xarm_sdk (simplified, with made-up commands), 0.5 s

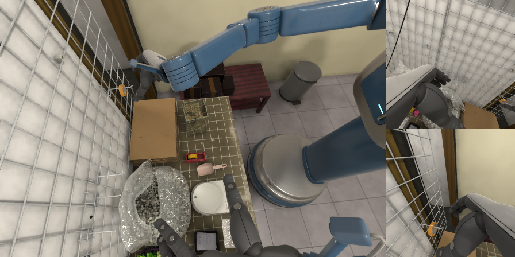R 998 -57 410, 63 9 -77, 15 -99 1, 110, tips 21 1 176, 34 132 178, 9 132 178, -14 57 94, -30 55 85. L 750 364 560, 41 -65 -64, -80 -59 8, 136, tips 21 15 175, 30 -148 177, 6 -149 178, -18 -150 173, -40 -147 146. Camera 750 373 958, 4 -41 -91, -100 -6 -2
right.set_servo_cartesian([997.8, -56.7, 410.1, 179.6, -39.2, 9.0])
right.set_gripper_position(687)
right.move_thumb(21.1, 0.6, 176.3)
right.move_index(33.8, 132.0, 177.9)
right.move_middle(8.7, 132.0, 177.8)
right.move_ring(-14.2, 57.3, 94.0)
right.move_little(-30.1, 55.1, 84.7)
left.set_servo_cartesian([750.4, 364.0, 560.4, 172.5, -49.8, -47.8])
left.set_gripper_position(850)
left.move_thumb(21.3, 15.4, 175.3)
left.move_index(29.9, -148.4, 177.0)
left.move_middle(5.6, -149.0, 177.9)
left.move_ring(-17.8, -149.9, 172.6)
left.move_little(-39.9, -147.0, 145.9)

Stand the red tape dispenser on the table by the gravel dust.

right.set_servo_cartesian([964.0, -61.6, 413.1, 179.8, -38.6, 9.0])
right.set_gripper_position(688)
right.move_thumb(21.1, 0.4, 176.3)
right.move_index(33.8, 132.5, 178.4)
right.move_middle(8.7, 132.7, 177.8)
right.move_little(-30.4, 54.9, 85.1)
left.set_servo_cartesian([750.6, 364.2, 560.2, 172.6, -49.8, -47.9])
